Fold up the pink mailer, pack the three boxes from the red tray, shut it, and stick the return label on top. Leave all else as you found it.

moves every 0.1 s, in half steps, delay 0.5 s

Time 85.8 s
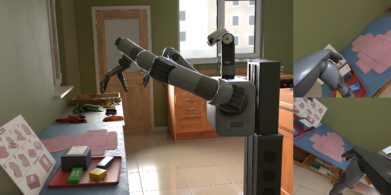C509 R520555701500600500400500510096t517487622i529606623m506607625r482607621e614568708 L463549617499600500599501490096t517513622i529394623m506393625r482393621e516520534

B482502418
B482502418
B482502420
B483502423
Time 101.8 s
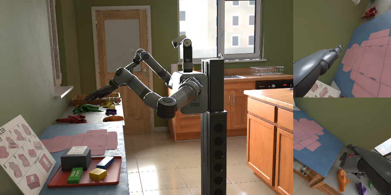C509 R465556802500600500401500490000t536581587i533643596m506541565r487537559e551568826 L436577650480597488591514461027t559397574i533360600m506347601r478356597e523571584

L505502494508486494500e503500498
L504502495505490497500
L502502496503494498500
hold
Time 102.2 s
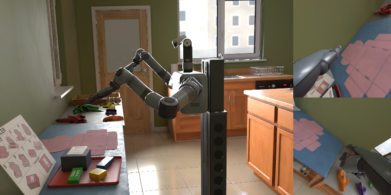C509 R465555802500600500401500490000t536581587i533643596m506541565r487537559e551568826 L438578647488599497598511482027t559397574i533360600m506347601r478356597e525570583

L500500500
hold
hold
R500500500
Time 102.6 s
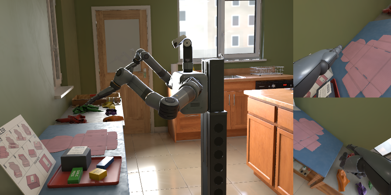C509 R465555802500600500401500490000t536581587i533643596m506541565r487537559e551568826 L439579646492600501599509490027t559397574i533360600m506347601r478356597e525571583

R497504502
R487512506497502499500e491512497
R477524509493504500500e481528494
R465536509490504500500e477534491
R456548506489504498500e470538489
R446556498488504496500e459548482
R437566485489502495500e447552476
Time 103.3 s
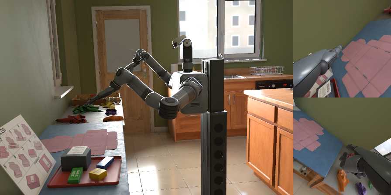C509 R464556802500600500401500490000t536581587i533643596m506541565r487537559e551569826 L439579646492600501599508490027t559397574i533360600m506347601r478356597e525570583

R425572469492500496500e438550470
R419574449494496495500e431550462
R417572428497492495500e426544456
R418568408499488496500e423538448
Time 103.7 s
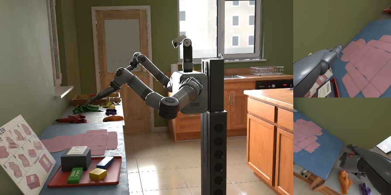C509 R456565803502600492400501493000t536581587i533643596m506541565r487537559e544577823 L439579646492600501599508490027t559397574i533360600m506347601r478356597e525571583

R422560393503486498500e423530444
R428548384509484499500e424522443
R438538380511484502500e429514442
R450528384512484504500e438506445
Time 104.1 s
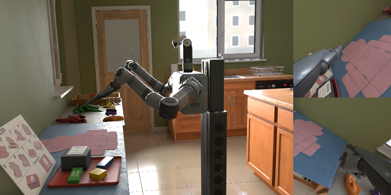C509 R440580795507599485401505491000t536581587i533643596m506541565r487537559e529587816 L439579646492600501599508490027t559397574i533360600m506347601r478356597e525571583

R462518395512484504500e446500450
R472510413512486504500e456498457
R480506431511490505500
R488504455505494504500
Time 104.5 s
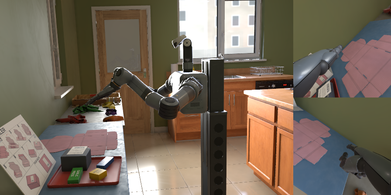C509 R424592772511599490402509480000t536581587i533643596m506541565r487537559e512592803 L439579646492600501599508490027t559397574i533360600m506347601r478356597e525571583

R495502479502496503500
hold
R500498500
hold
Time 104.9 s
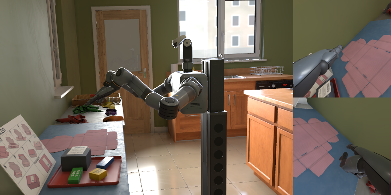C509 R416596751510600501405510471000t536581587i533643596m506541565r487537559e502591794 L439579646492600501599508490027t559397574i533360600m506347601r478356597e525571583

hold
R494516502501500497500 L486530480498500494500
R486534505501500494500 L475558459499500488500
R481542504503500493500 L469570451500500486500
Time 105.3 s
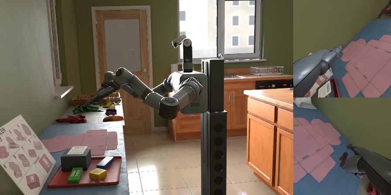C509 R415596747508600503405509469000t536581587i533643596m506541565r487537559e501591793 L439579646492600501599508490027t559397574i533360600m506347601r478356597e525571583

R479542502503500493500 L469570451499500484500
R482540502501500494500 L470570453497500485500
R483540504501500494500 L470568453497500485500
R483540504501500494500 L470568453498500487500
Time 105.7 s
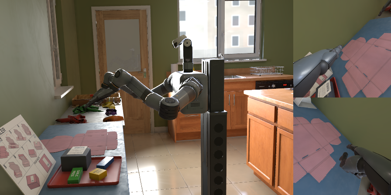C509 R414600747510599503406511469000t536581587i533643596m506541565r487537559e501591792 L436585642496600500599504490027t559397574i533360600m506347601r478356597e526572583

R482540505501500494500 L470568453498500487500
R481540504503500493500 L469570451497498485500
R482536502 L471564454498500487500
R489522502501500497500 L484540472
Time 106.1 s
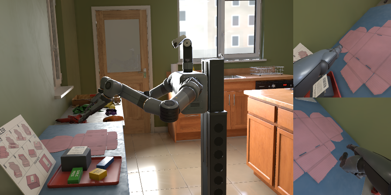C509 R410609748515599505406516469000t536581587i533643596m506541565r487537559e499592790 L430600631509600499599491490027t559397574i533360600m506347601r478356597e525575584

R498508501 L494512492499500498500
hold
hold
hold
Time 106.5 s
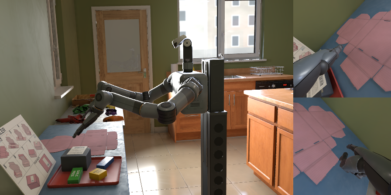C509 R406617749520598506407520469000t536581587i533643596m506541565r487537559e497592787 L424615621520598498597480490027t559397574i533360600m506347601r478356597e522577588

hold
R500520500 L500520500
R501558502 L502558499
R501582502 L501582502
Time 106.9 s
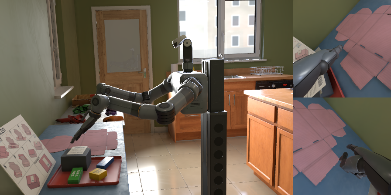C509 R406618749520598506407521469000t536581587i533643596m506541565r487537559e497592786 L423616620521598498597479490027t559397574i533360600m506347601r478356597e521578588

R498578501 L500582500
R500560500 L500564500
R500540500 L502546499
R502526499 L502526499
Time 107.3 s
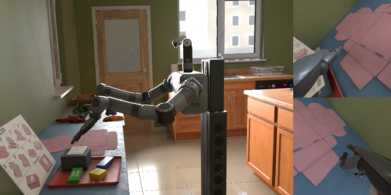C509 R406626749520598506407521469000t536581587i533643596m506541565r487537559e498594786 L423625620521598497597479490027t559397574i533360600m506347601r478356597e522580589

R502514499 L503518501
R499508498 L502512499i500498497
Li500498497m500503503
Ri500499501 Li500497496m500503504
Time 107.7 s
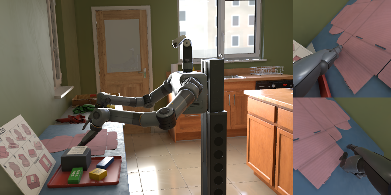C509 R406637749520598506407521469000t536581587i533643596m506541565r487537559e501598785 L422636620520598498597480490028t559397574i533360600m506346600r478356597e523585591

R498502501502500499500i500499502 Lm500504505
Ri500498502 Li500497495m500505505
R497504499i500497503 Li500497495m500504505
Ri500498501 L500508500i500497496m500505506
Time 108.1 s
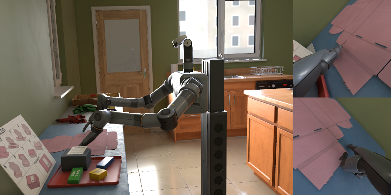C509 R406639749520598506407520469000t536581587i533643596m506541565r487537559e501598785 L423637620518598498598482490028t559397574i533360600m506345598r478356597e524586590

R500506500i500497503 Li500498497
Lm500506507
R498506501
Ri500497504 Lm500506507
R499506498 L502508499m500507507
